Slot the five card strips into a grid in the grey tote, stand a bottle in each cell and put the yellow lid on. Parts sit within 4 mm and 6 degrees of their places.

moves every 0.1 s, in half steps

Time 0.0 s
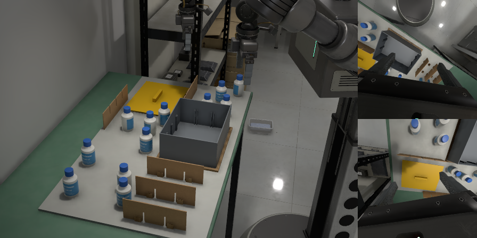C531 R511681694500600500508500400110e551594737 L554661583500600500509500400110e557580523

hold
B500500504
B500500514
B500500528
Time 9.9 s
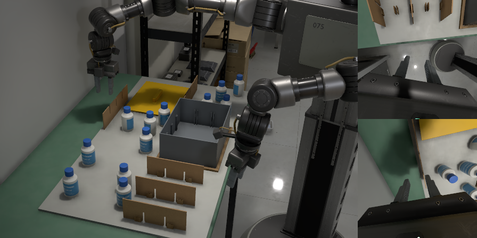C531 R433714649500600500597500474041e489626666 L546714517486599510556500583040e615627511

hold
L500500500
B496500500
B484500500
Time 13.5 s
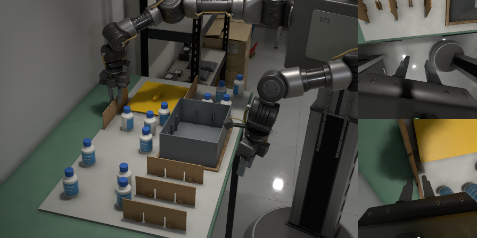C531 R441732662500600500596500474024e496635675 L554714529486599510556500583040e623626524

hold
hold
hold
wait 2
R500486500
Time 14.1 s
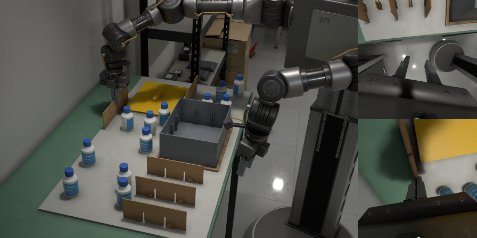C531 R441732662500600500596500474002e496635675 L554714529486599510556500583040e623626524

R500468500
R503444499
R506426497
R520410489
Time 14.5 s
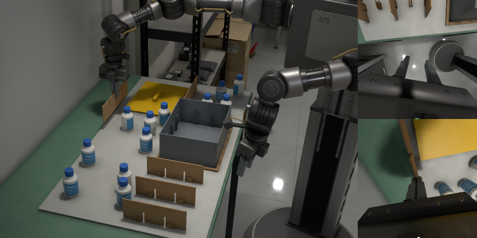C531 R441723661500600500596500474002e497631678 L554714529486599510556500583040e623626524

R534406478
R543422470
R547446467
R549462468e513486526
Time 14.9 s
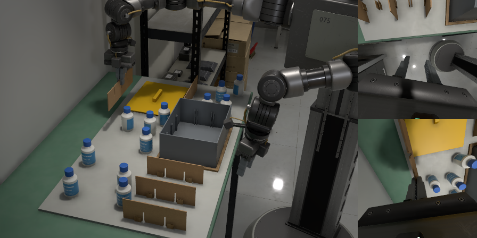C531 R449707656499600500596501474002e499627686 L554713529486599510556500583040e623626524

R558468460e511476525 Le501500498
R577472448e513472522
R593478437e509480517
R600486433e505486508
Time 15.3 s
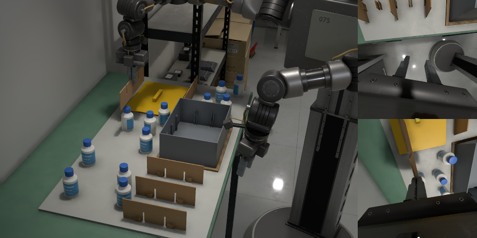C531 R460702648499600500596501474002e501622691 L554714529486599510555500583040e623627524

R600494433
R598498432
R599500431
R601502432
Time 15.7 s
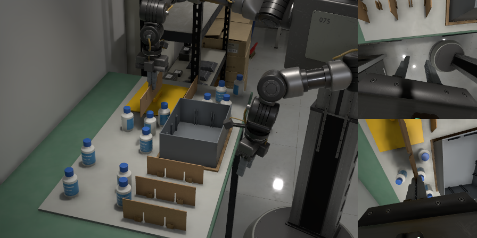C531 R480701635499600501596501474002e500620688 L554713529486599510556500583040e623627524

R601500432
R602500430
R599500431e485460426
R594500435e488462418
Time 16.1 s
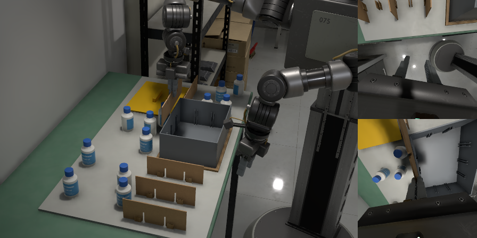C531 R501701620499600500596501474002e498613677 L554713529486599509556500583040e623627524

R580500447e492468428
R557502462e495478446
R535502476
R516500489498500499500
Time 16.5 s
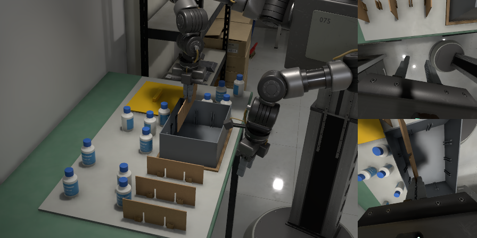C531 R513701612500600500596500474002e496608665 L554714529486599510556500583040e623627524

hold
hold
hold
R501504498495500501500
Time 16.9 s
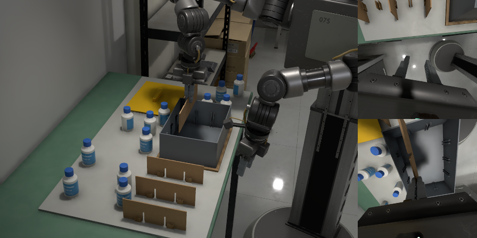C531 R514701611500600500596500474002e496608664 L554714529486599509556500583040e623627524

R500508500492500502500e498522522
R502514501e495528520
R501516503497500501500e496522511
R502514504e497514505
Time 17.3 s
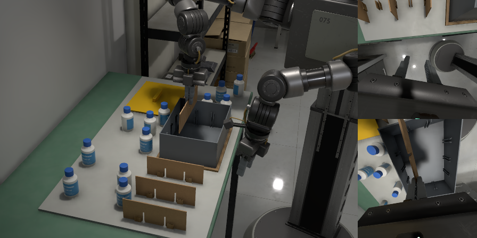C531 R514703612499600496597500474002e496612667 L554713529486599509556500583040e623627524

R501510505
R502510504
R502514504
R500520500503500499500
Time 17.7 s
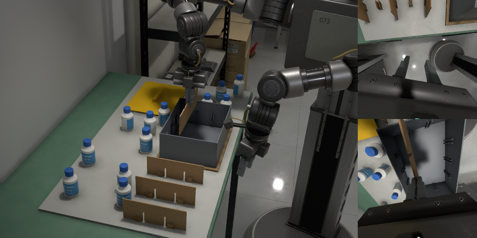C531 R514705612499600496597500474002e496614668 L554713529486599510556500583040e623627524

R499528497505500499500
R499540495507500500500
R499552495505500499500e492532474
R499564497e492552486
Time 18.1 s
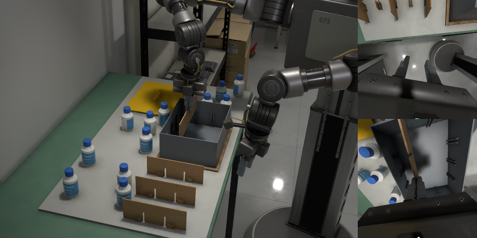C531 R514713611499600500597500474002e495617662 L554714529486599510556500583040e623627524

R500570500e494558490
R502566501e496546491
R500560500e497542489
R501546498e497534494
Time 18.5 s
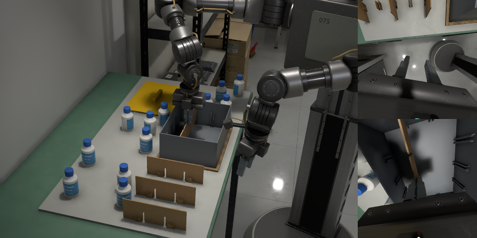C531 R514727612500600500597500474002e494627660 L554714529486599509556500583040e623627524

R500532500e498524499
R502518501e501516503
R502508501500500500515
R500504500
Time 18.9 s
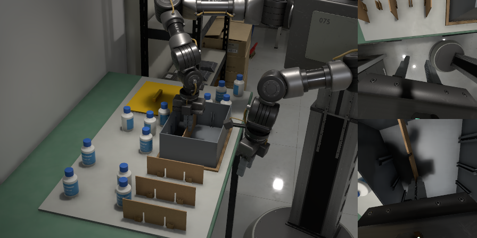C531 R514731611500600500597500474002e494631659 L554714529486599510556500583040e623627524

R500504500
hold
hold
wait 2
R500484500
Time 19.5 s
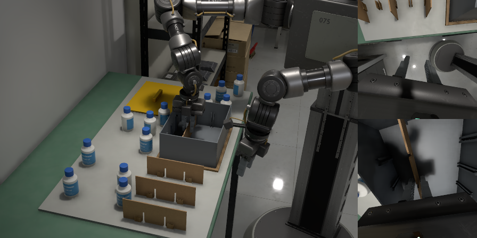C531 R514732611500600500597500474017e494631659 L554714529486599510556500583040e623627524

R500466500
R503446499499492502500
R505436496499482502500
R508442495497472501500
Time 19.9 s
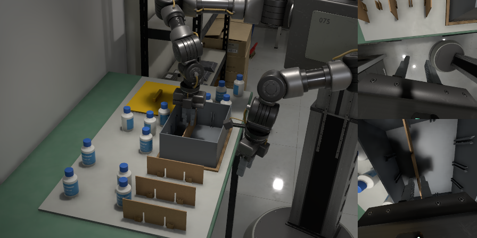C531 R514723611499600499598501479017e494627662 L554714529486599510556500583040e623627524

R509460493498464499540
R510474492498460499540
R510480492497458501540
R512482491497458501534
